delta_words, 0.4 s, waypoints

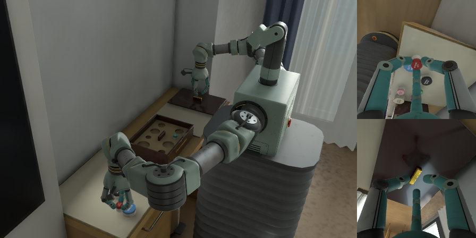R 156 913 1776, 0 100 0, 42 -1 91, 32, tips 0 -24 147, 21 12 146, -20 12 147. L -154 890 883, 0 100 1, -92 0 -39, 20, tips 0 19 146, 16 -9 146, -15 -8 146. Base. Camera 985, 3 52 85, 100 -5 0

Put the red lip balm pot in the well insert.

R down 1 away 1 tipaway 0 open 1t500500501i501501500m501500499 L right 21 up 21 away 162 tipaway 0 close 15t500492497i492505496m508505496 B500500500
